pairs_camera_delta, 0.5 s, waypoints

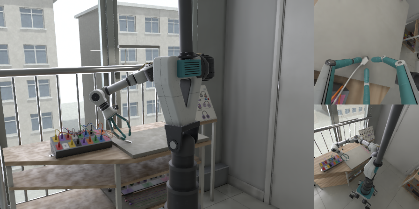R -186 190 1570, 56 82 14, 38 -11 -92, 32, tips 0 -22 199, 19 11 199, -19 11 200. Base. Camera 533, -1 -98 -18

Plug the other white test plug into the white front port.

position x=+11 y=+23 z=+3 grip=-3 thumb thumb_x=+0 thumb_y=+1 thumb_z=+0 index index_x=-2 index_y=-1 index_z=-1 middle middle_x=+1 middle_y=-1 middle_z=+0 | base forward=+0 left=+0 turn_left=+0.0
